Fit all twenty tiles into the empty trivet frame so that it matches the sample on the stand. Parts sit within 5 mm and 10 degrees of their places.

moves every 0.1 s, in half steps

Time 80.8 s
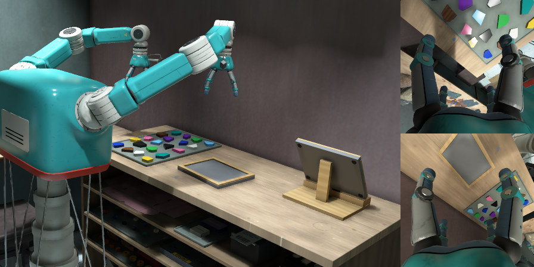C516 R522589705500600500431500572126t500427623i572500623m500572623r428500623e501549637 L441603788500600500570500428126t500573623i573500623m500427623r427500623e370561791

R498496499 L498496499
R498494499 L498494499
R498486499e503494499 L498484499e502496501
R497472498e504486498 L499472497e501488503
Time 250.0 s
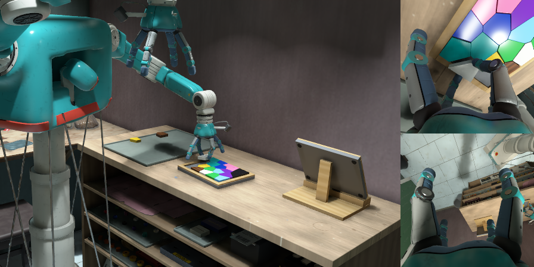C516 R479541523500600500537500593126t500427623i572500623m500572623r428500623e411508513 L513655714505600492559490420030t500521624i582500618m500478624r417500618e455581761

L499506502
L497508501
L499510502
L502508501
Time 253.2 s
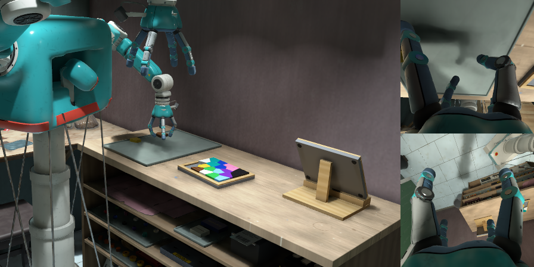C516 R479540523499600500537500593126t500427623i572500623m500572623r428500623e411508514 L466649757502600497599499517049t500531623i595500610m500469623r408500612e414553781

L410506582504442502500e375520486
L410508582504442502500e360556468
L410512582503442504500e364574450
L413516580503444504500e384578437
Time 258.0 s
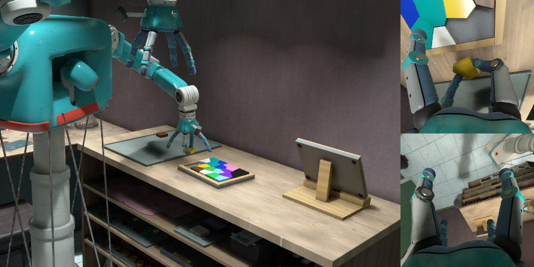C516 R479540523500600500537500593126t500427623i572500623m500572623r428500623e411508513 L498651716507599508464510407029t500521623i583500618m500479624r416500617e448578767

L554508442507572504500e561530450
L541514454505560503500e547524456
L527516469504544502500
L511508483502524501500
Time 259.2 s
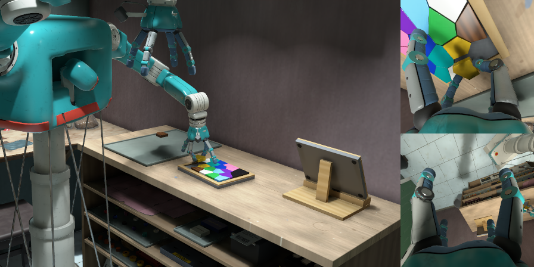C516 R479540523500600500537500593126t500427623i572500623m500572623r428500623e411508513 L507654707508599509430512430029t500521623i583500618m500479624r416500617e459584758

L494500499506500487500
L489502499512502477500
L490504497509502482500
L496504498504500493500
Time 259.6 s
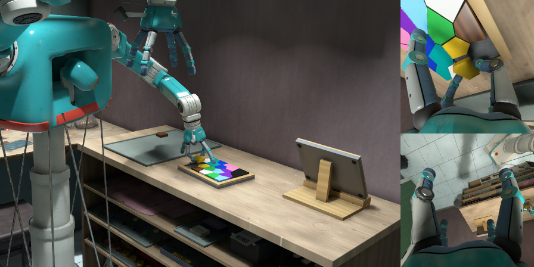C516 R479540523500600500537500593126t500427623i572500623m500572623r428500623e411508513 L506655707520597515431524431029t500521623i583500618m500479624r416500617e457585758

L500508500
L501510503
L502506501
L504500500
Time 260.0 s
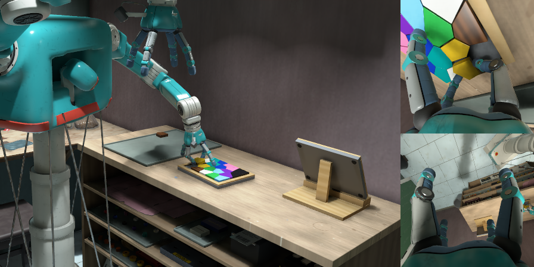C516 R479540523500600500537500593126t500427623i572500623m500572623r428500623e411508514 L506657707520597515431524431029t500521623i583500618m500479624r416500617e457586757

L505502498
L501506498
L500504500
hold
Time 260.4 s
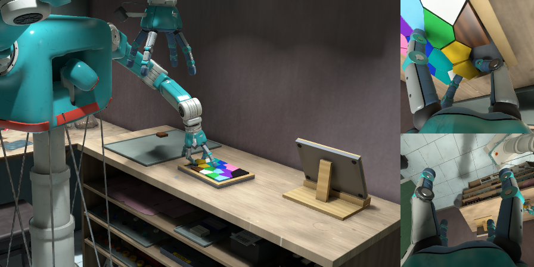C516 R479541523500600500537500593126t500427623i572500623m500572623r428500623e411508513 L507658707519597515431524431029t500521623i583500618m500479624r416500617e457587757

hold
hold
L501498498
hold
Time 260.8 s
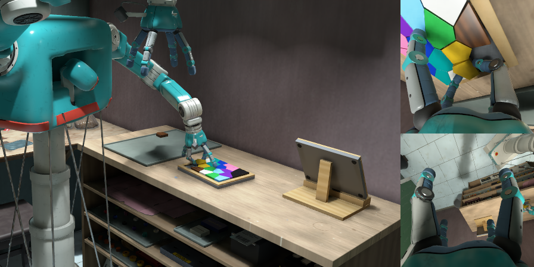C516 R479540523500600500537500593126t500427623i572500623m500572623r428500623e411508513 L507658706519597515431524431029t500521623i583500618m500479624r416500617e458587756

L501496498
hold
hold
hold
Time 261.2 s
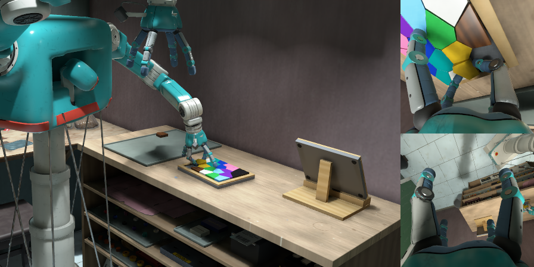C516 R479540523500600500537500593126t500427623i572500623m500572623r428500623e411508513 L507658706519597515431524431029t500521623i583500618m500479624r416500617e458587756

Lt500497499m500504499
Lt500499500m500501500
L497494501t500502500m500499500
L497492501t500503500m500497500
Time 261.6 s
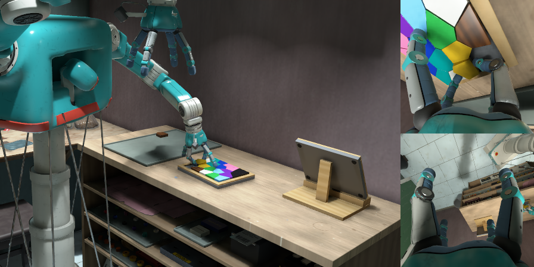C516 R479540523500600500537500593126t500427623i572500623m500572623r428500623e411508513 L507658706520597515431524431032t500523624i583500618m500477624r416500617e458587756

L499482502t500504499m500496499
L498474504498498499500t500507499i504500498m500492499r497500498
L494470517496482498500t500511500i507500495m500488500r492500495
L484472537493464496500i510500493m500490500r491500494
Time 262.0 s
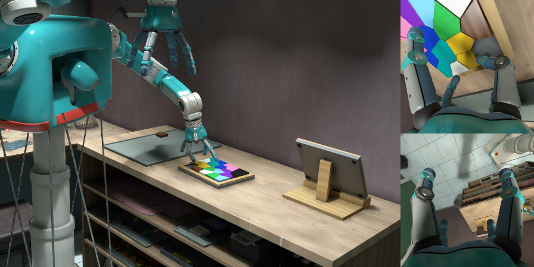C516 R479541523499600500537500593126t500427623i572500623m500572623r428500623e411508514 L506653709519597515438524425050t500532623i587500615m500469623r411500615e457584758

L474476561487446496500m500494500r492500494
L468482578484434496500r495500496e439472550
L464486585484430496500i504500497r496500497
L464490585485430495500
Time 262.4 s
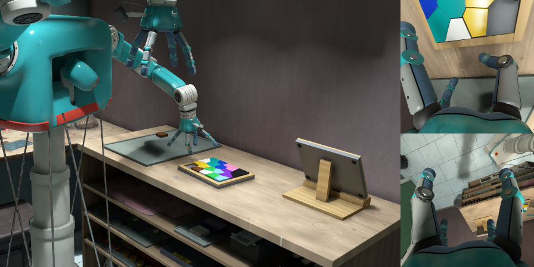C516 R479540523499600500537500593126t500427623i572500623m500572623r428500623e411508514 L499650725516598512481515403057t500535623i594500610m500465623r404500609e446578768

L464492585487428496500i503500498r499500499
L464494585486428497500
L464496585487428498500
L463496587487428498500r498500498
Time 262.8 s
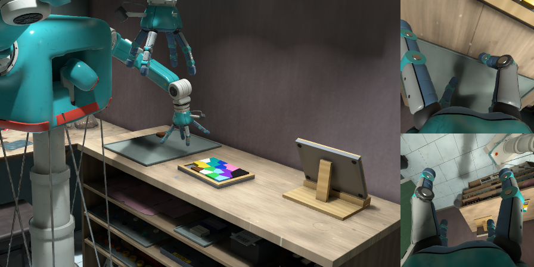C516 R479540523499600500537500593126t500427623i572500623m500572623r428500623e411508514 L492649743512599510534505406057t500535623i597500608m500465623r405500610e432570776

L463498587487428498500r498500498e431484517
L463498587489428499500e432494511
L463500587491428500500e435502505
L464500585491428500500e441504502
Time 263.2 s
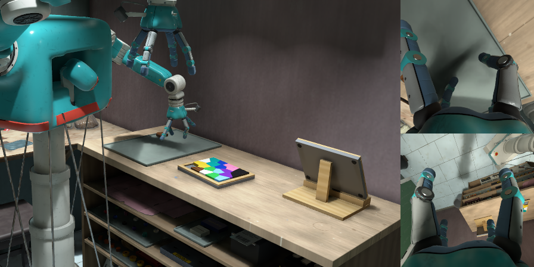C516 R479540523499600500537500593126t500427623i572500623m500572623r428500623e411508514 L484649761509599507578497437057t500535623i597500608m500465623r405500610e417568779

L464502585491428500500
L464502585491428500500
L464504585493428501500
L464506585495428502500
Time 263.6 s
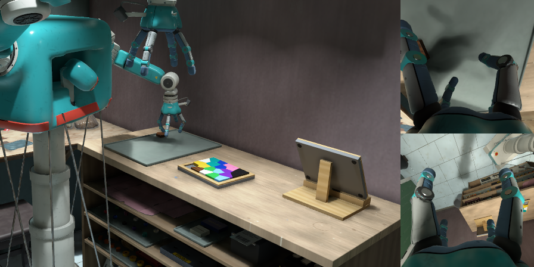C516 R479540523500600500537500593126t500427623i572500623m500572623r428500623e411508514 L477650779505600504599495487057t500535623i597500608m500465623r405500610e407569778

L464506585495428502500
L462508584494428504500
L463512582494428504500
L467514580496430503500
